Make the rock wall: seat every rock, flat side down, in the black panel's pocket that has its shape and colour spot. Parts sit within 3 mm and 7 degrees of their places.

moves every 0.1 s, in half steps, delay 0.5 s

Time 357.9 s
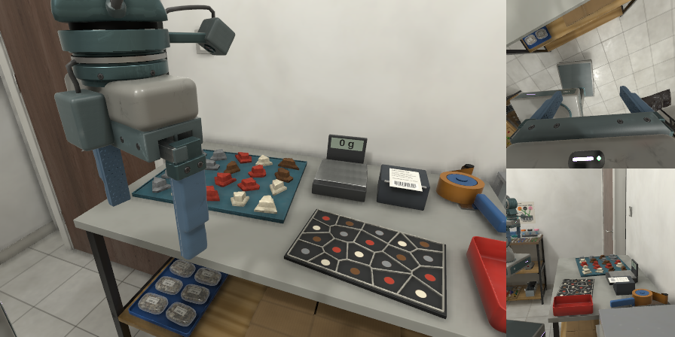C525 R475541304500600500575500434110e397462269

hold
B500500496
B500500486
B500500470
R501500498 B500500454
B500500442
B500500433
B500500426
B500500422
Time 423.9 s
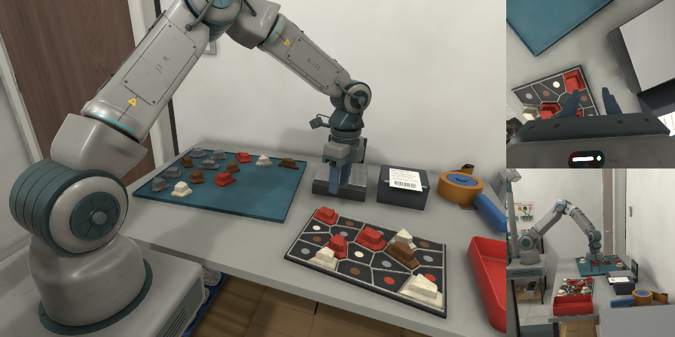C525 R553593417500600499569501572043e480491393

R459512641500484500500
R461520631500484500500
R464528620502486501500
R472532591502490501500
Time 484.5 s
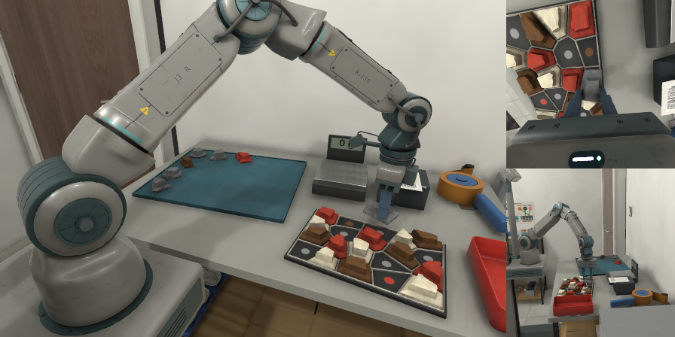C525 R574597389500600499555501584032e496495383

R499510502
R499524502
R499534502
R500534500
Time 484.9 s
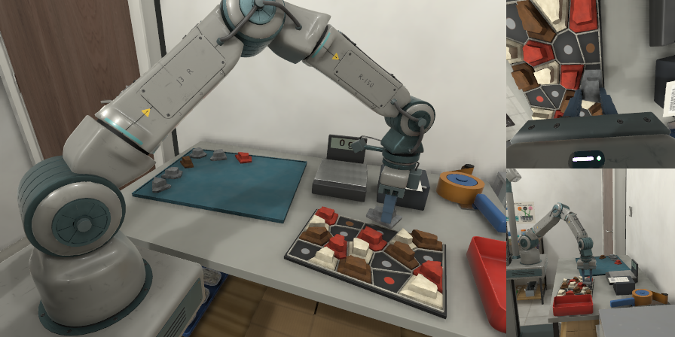C525 R575598388500600499553500585032e498497382

R498530499
R498522499
R500514500
R500508500
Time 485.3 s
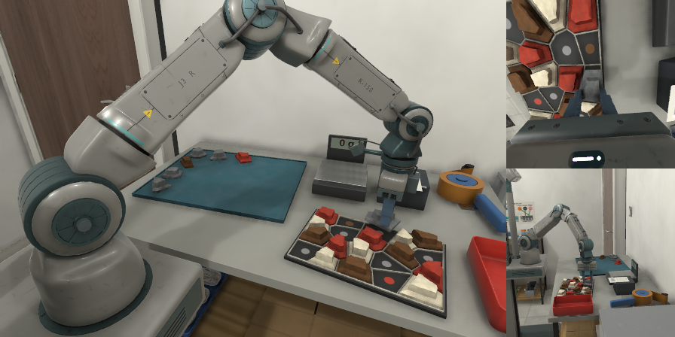C525 R575602388500600499553501585032e499499382

hold
hold
hold
R500500500500500500510
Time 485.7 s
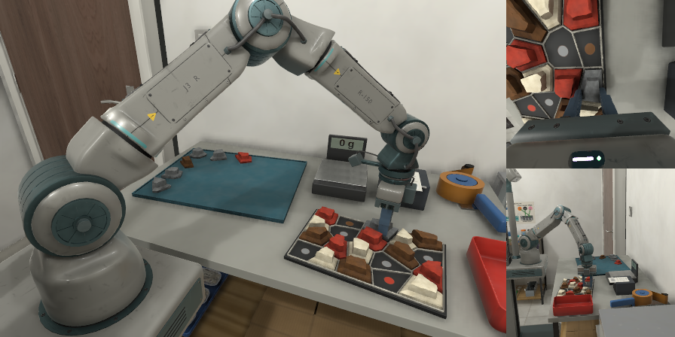C525 R574607388500600499553500585032e501501383

R500500500500500500508
hold
hold
R500492500
R500480500
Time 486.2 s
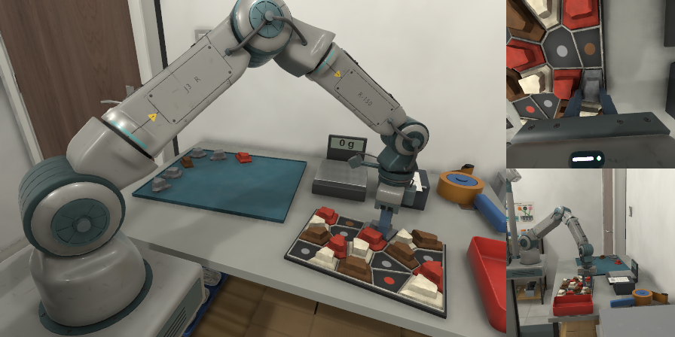C525 R574608388500600499553500585032e501501383

R496466505
R486456516500504500500e474478508
R469454541500508500500e461474520
R448460571500512500500e448474534
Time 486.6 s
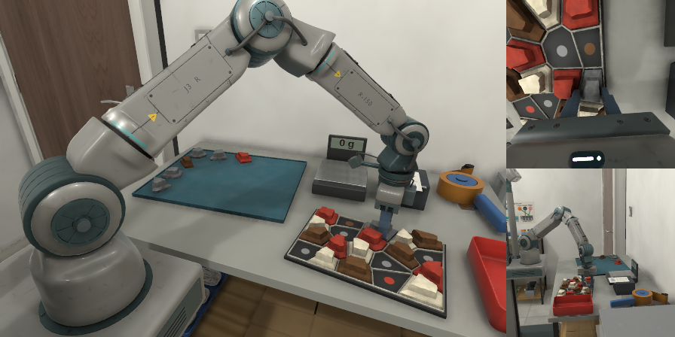C525 R575608388500600499553500585040e501501383

R429470595500516500500e437476542
R417478612500520500500e430480548
R411484620499520502500e430488550
R410486622499520502500e430494548
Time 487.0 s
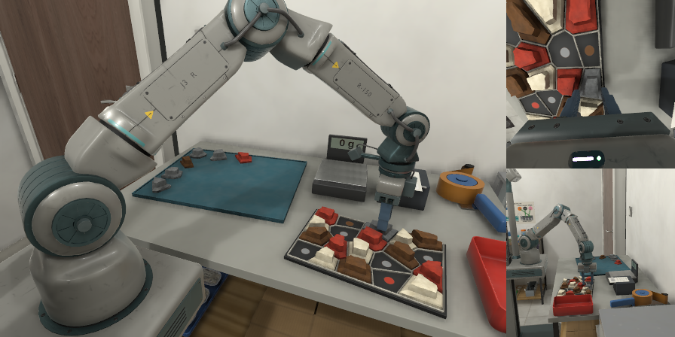C525 R574602389500600499554500584040e498498383

R411490620500522500500e433500547
R409492619500522500500e433506547
R409496619500520500500e438512547
R410498622500520500500e442520546
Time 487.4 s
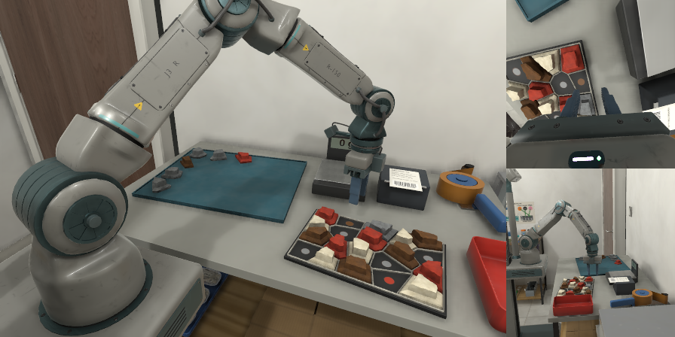C525 R560595407501600500563500578040e485493391

R410500622502522501500e445526545
R410502622501522503500e448534547
R411504620500522500500
R411506620500520500500
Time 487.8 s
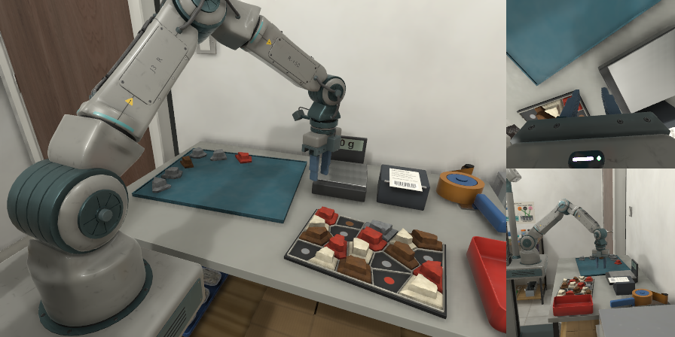C525 R540593435501600499575500566040e468493403

R411510620500520500500
R411514620500522500500
R415520615500520500500
R422524605502518501500
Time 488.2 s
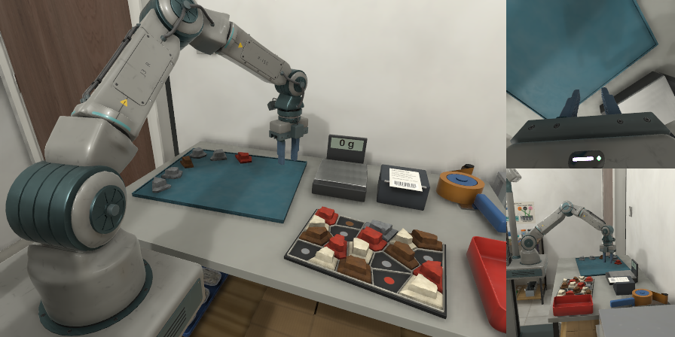C525 R522593461500600499584500554040e457500413

R442528579502514501500
R465530550502510501500
R483522523
R495510506
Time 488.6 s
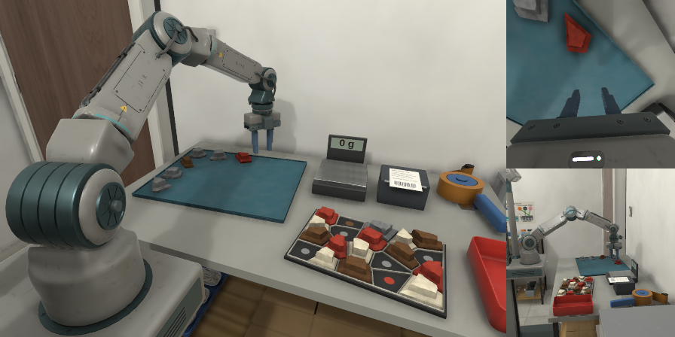C525 R506595483501600498591500542040e451509419

Re494506504
hold
hold
hold
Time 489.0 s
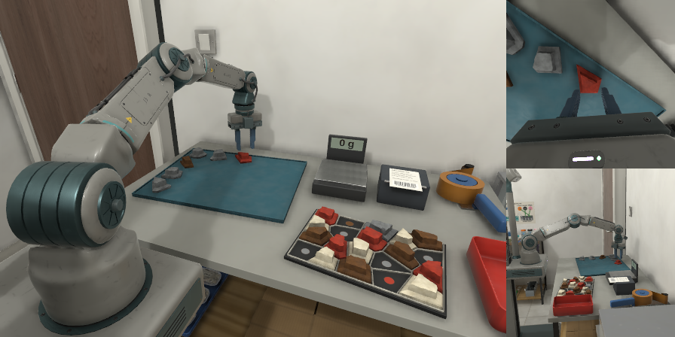C525 R493600500501600499595500532040e450522426

hold
R500510500500500500511
R499518502
R502528501
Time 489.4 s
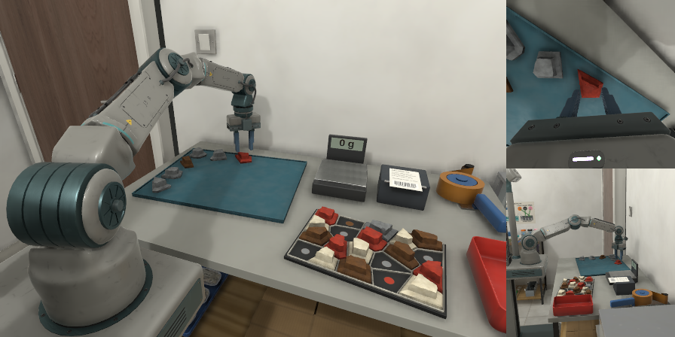C525 R492601501500600499595500532040e449524427

R502530501
R500524500
R500516500
R500508500
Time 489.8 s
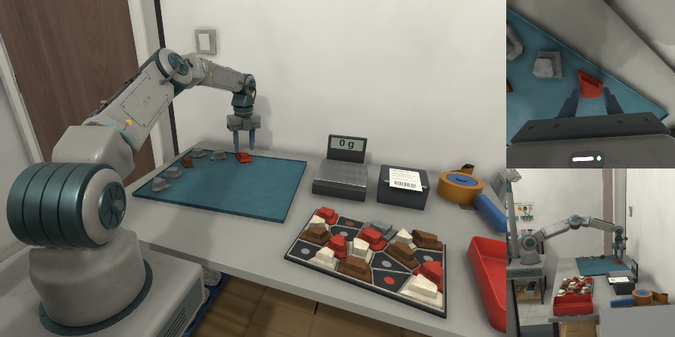C525 R492602501500600499595500532051e449525427

hold
hold
R500500500500500500460
R500500500500500500460
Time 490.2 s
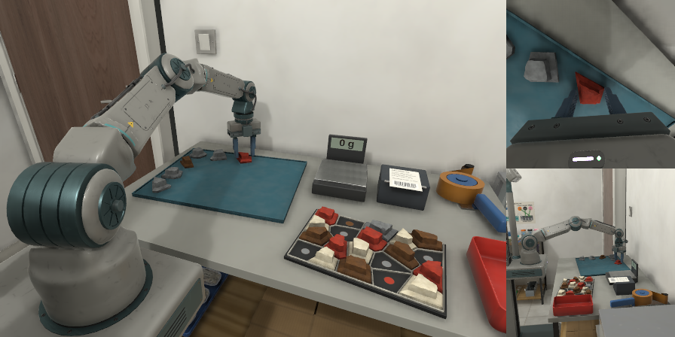C525 R492608501500600499595500532051e449528428

R498504499500500500464
hold
hold
hold
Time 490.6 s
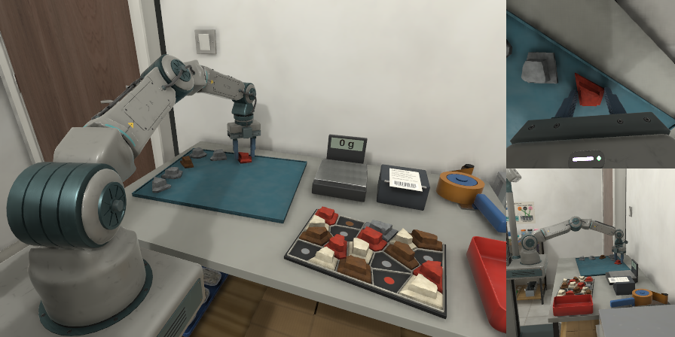C525 R492609501500600499595500532051e449528428

hold
hold
R500492500
R502478496500502500500
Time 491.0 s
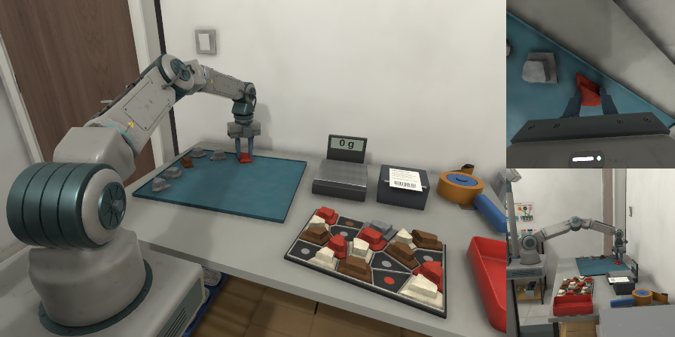C525 R493608501500600499595500532034e449528428

R510466478500510500500
R520462454500518500500
R537462427500530500500
R548466403500538500500
R558472386498546499500e490424465
R562476377498550499500e494434464
R564480373498552499500e500442465
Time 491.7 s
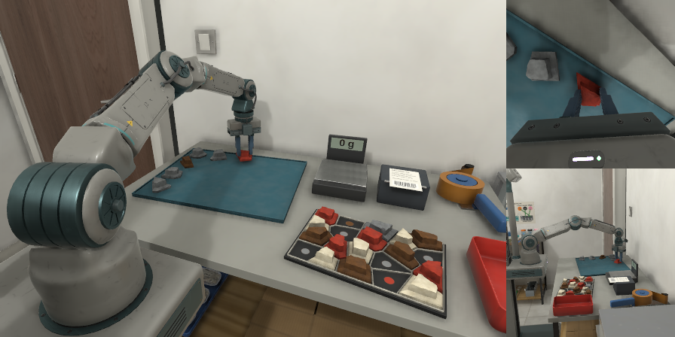C525 R493605499500600499596500529034e449524427

R564482371500552500500e509448465
R564484371500550500500e515456467
R564486373497550501500
R564488373497552501500
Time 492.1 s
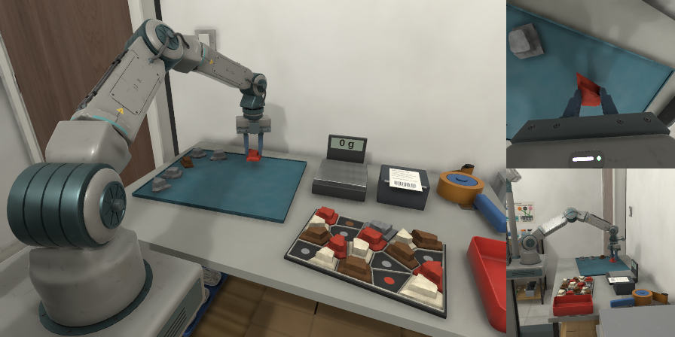C525 R502598481500600500600500504034e446508420

R564490373498552499500
R564492373500550500500
R564492373500550500500e536486479
R564494373500552500500e540494483
